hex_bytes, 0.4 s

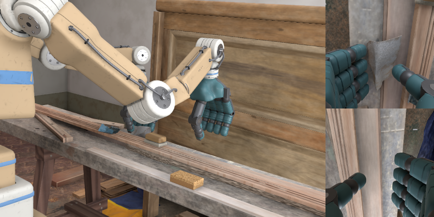R 172 389 1396, 6 100 7, 65 -10 75, 51, tips 0 -40 180, 43 37 183, 14 37 183, -14 37 183, -43 37 183. L -71 452 1621, 3 99 -15, -59 -10 -80, 46, tips 0 37 180, 43 -34 183, 14 -34 183, -14 -34 183, -43 -34 183. Camera 505, 1 23 97, 100 -6 0

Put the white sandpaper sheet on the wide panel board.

800800800800800800AE4800800800800800800800800800800800800800800800824823673800800800B4F800800800800800800800800800800800800800800800
